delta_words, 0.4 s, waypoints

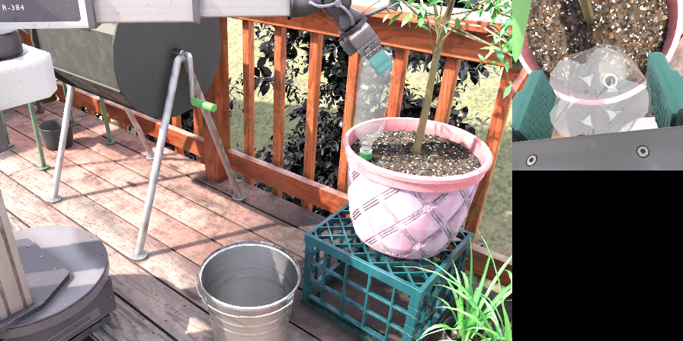R 294 327 1163, 64 77 4, 6 0 -100, 76. Camera 1135, 0 48 88, 100 0 0

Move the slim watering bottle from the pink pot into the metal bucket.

R up 19 close 2
